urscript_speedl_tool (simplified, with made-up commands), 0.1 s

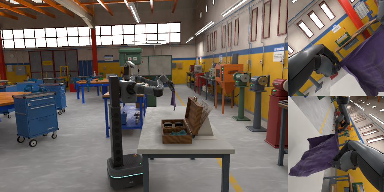R 339 319 2569, 53 85 2, 29 -21 93, 0, tips 16 41 124, 24 51 125, 6 53 125, -14 42 56. L 366 319 2791, 51 85 -11, -83 53 17, 0, tips 20 -44 121, 25 -60 125, 6 -51 123, -14 -43 56. Base. Camera 1429, 0 15 99, 100 3 0

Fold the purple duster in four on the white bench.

right: speedl(in_tool([0.036, -0.008, 0.055, -0.01, 0.14, -0.04]), a=5)
right: rq_move(255)
right: set_thumb([0.000, 0.000, 0.000])
right: set_index([0.000, 0.000, 0.000])
right: set_middle([0.000, 0.000, 0.000])
right: set_ring([0.000, 0.000, 0.000])
left: speedl(in_tool([0.013, 0.059, 0.048, -0.13, -0.02, 0.02]), a=5)
left: rq_move(255)
left: set_thumb([0.000, 0.000, 0.000])
left: set_index([0.000, 0.000, 0.000])
left: set_middle([0.000, 0.000, 0.000])
left: set_ring([0.000, 0.000, 0.000])
set_base([0.000, 0.000, 0.00])
